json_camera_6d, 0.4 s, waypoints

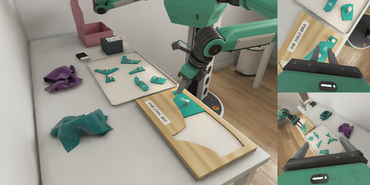R -127 -506 967, -1 96 -28, -99 3 14, 110. L 168 -18 765, -22 66 72, 67 -43 60, 30. Base. Camera 501, -3 -83 -56
{"right": {"position": [-0.127, -0.506, 0.967], "rotation": [-0.145, -0.277, -0.950, -0.989, 0.026, 0.143], "gripper": 0.110}, "left": {"position": [0.168, -0.018, 0.765], "rotation": [-0.708, -0.616, 0.346, 0.671, -0.432, 0.603], "gripper": 0.030}, "base": [0.000, 0.000, 0.000]}

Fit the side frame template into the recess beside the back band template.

{"right": {"position": [-0.128, -0.505, 0.967], "rotation": [-0.145, -0.277, -0.950, -0.989, 0.027, 0.143], "gripper": 0.110}, "left": {"position": [0.095, -0.094, 0.869], "rotation": [-0.578, -0.692, 0.433, 0.796, -0.360, 0.487], "gripper": 0.030}, "base": [0.000, 0.000, 0.000]}
